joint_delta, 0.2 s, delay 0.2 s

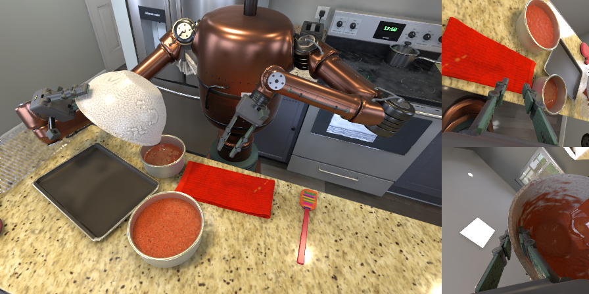R joints 39 42 -6 67 -21 84 43, 608 -286 369, 0 89 46, -52 39 -76, 18. L joints 67 59 -49 133 -112 78 93, 447 54 136, 43 -36 -83, 2 -91 41, 37. Torso joints 424. Camera 1029 175 712, -70 -18 -70, -28 96 4

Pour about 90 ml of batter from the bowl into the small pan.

R496498502506503493506483 L500500500501500500500500
